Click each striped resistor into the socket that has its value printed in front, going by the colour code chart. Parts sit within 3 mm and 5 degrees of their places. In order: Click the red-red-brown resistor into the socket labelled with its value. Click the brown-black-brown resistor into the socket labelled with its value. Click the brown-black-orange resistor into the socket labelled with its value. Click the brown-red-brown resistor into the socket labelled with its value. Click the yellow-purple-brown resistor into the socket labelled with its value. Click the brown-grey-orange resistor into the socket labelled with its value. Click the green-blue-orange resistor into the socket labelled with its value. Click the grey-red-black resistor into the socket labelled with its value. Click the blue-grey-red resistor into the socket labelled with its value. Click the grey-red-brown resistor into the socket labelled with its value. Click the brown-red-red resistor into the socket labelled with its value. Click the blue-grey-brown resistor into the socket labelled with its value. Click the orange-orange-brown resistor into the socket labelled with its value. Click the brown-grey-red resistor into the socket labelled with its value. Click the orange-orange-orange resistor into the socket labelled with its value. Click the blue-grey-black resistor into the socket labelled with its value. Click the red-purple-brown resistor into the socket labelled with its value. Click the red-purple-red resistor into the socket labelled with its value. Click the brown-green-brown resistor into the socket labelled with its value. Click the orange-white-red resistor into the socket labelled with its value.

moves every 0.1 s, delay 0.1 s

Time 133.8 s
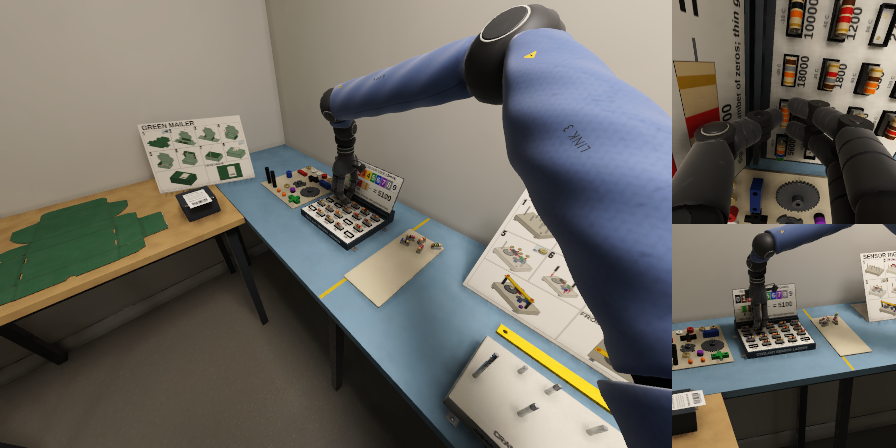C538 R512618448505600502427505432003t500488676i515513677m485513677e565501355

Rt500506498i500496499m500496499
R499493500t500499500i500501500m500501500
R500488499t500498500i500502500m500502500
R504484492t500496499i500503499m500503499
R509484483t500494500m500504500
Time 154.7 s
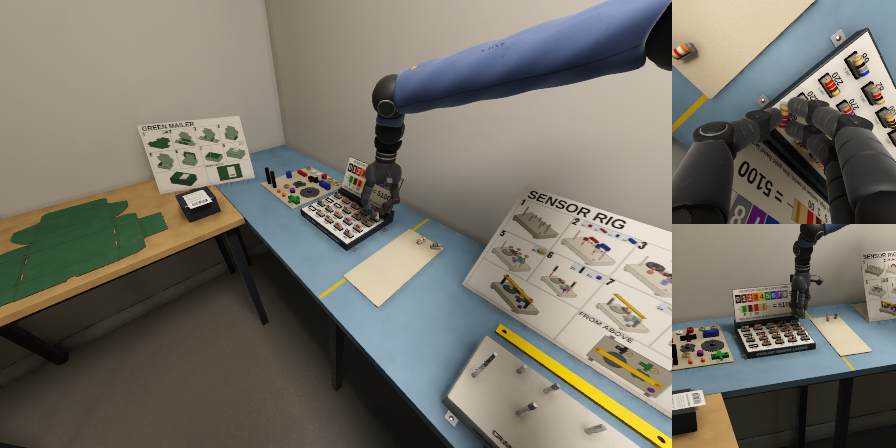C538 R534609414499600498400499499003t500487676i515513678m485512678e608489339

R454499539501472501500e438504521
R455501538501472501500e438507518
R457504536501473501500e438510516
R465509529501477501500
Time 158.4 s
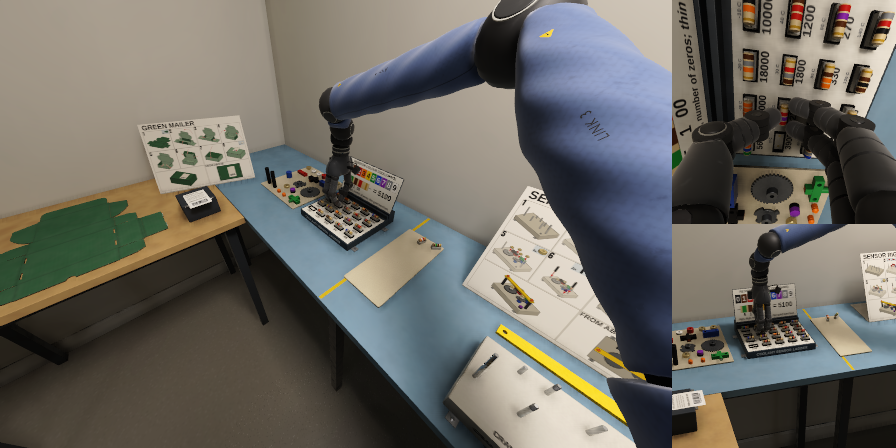C538 R504615441496600497428495431007t500485676i515515678m485514678e566495352

R522489474t500487500i500512500m500513500e530486491
R531494465t500490501m500511500
R538499459499499500500
R541499458499497500500
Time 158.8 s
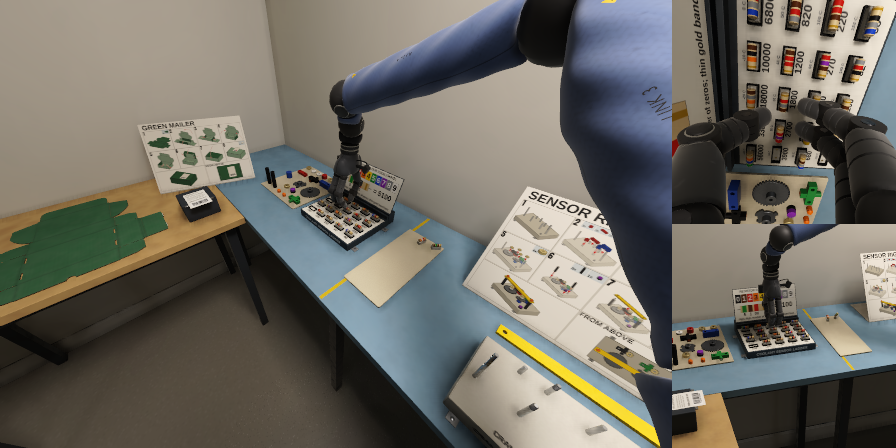C538 R513611431497600497428496431031t500472676i515526678m485526678e579487347

R543499459500493500500t500499500e547487479
R544499461500488499500t500499500
R546499463500485499500e547497480
R547499465500483499500e550503480
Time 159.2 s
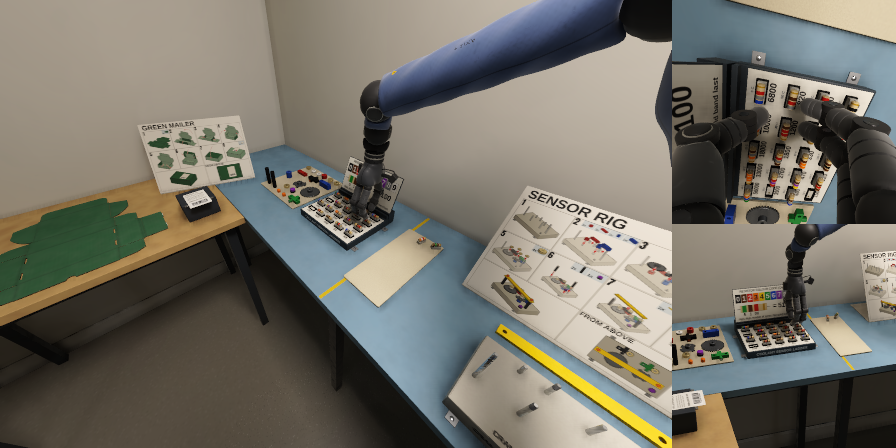C538 R533611412497600498438497422035t500471676i515528678m485528678e606480335

R549500468500482499500e545499477
R550499469500481499500e539493473
R551498471500481499500e537491471
R552499473500482499500e538496471
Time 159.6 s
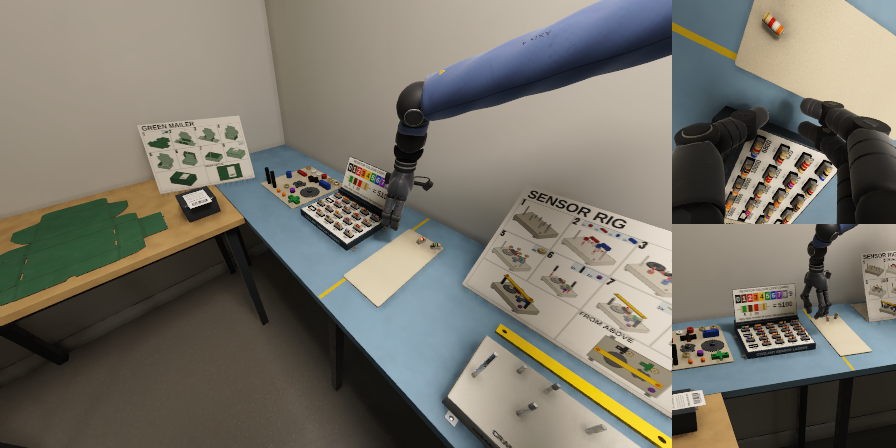C538 R554611399498600499461498408035t500470676i515528678m485528678e625477323

R552500476500482499500e547512474
R550503479500483499500e554530478
R542508485500485499500e550539484
R531512489500488499500e535532489
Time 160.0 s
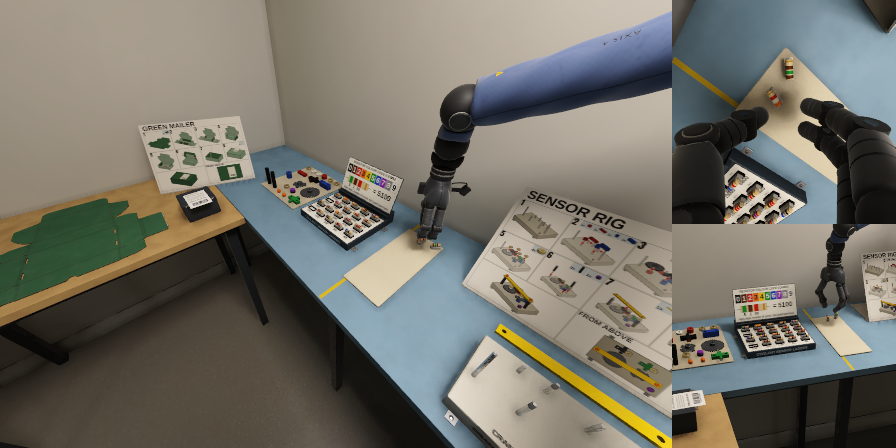C538 R574612390499600499483499401035t500470676i515528678m485528678e641483314

R516512494500494499500
R504508497500498499500
R499504499
hold
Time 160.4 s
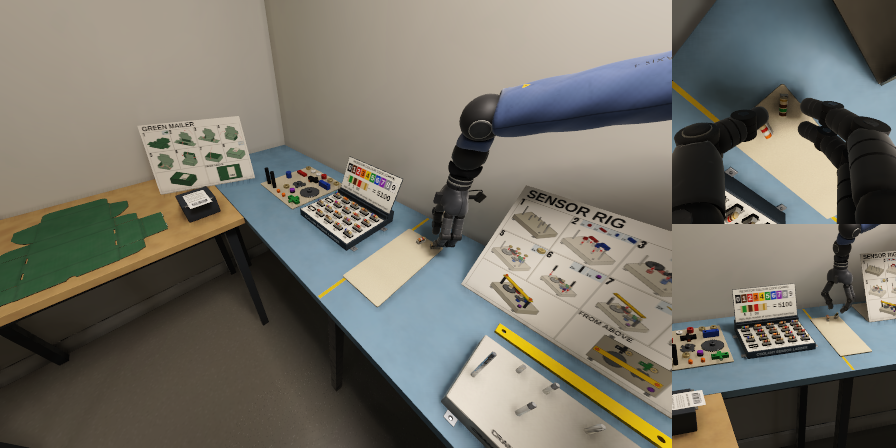C538 R583617387500600499494499400035t500470676i515528678m485528678e650491311

hold
hold
R499503500t500504500i500496500m500496500
R499507500500501500500t500505500m500495500
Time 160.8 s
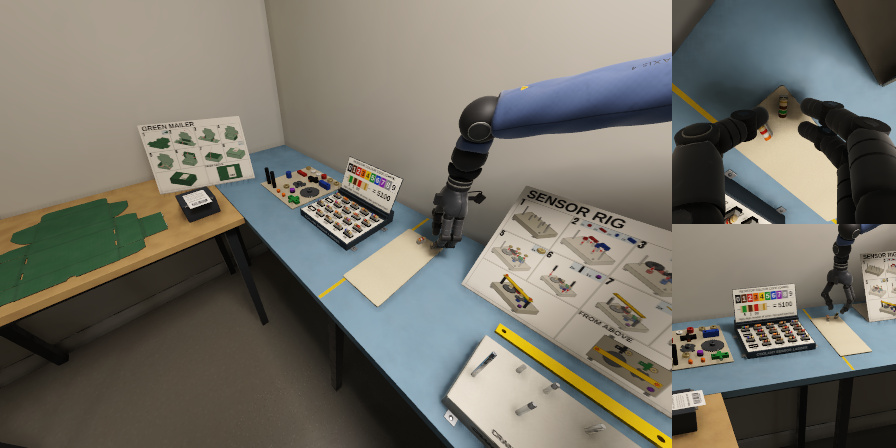C538 R583618387500600499494499400035t500470676i515528678m485528678e650491311

R499512500i500496500m500495500
R500512500t500505500i500496500m500495500
R500510500t500505500i500496500m500495500
R499505499t500505500i500496500m500495500
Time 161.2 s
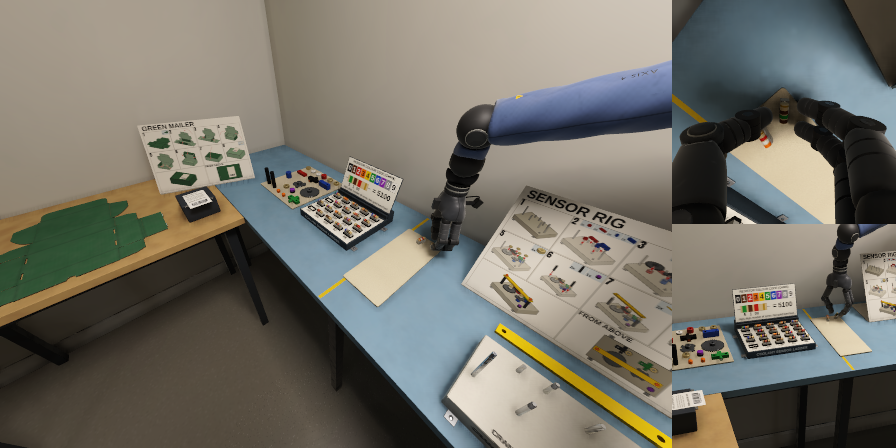C538 R583623388500600499493499400023t500477676i515523678m485522678e651495313

R499502499t500505500i500496500m500495500
Rt500505500i500496500m500495500
Rt500505500i500496500m500495500
Rt500505500i500496500m500495500
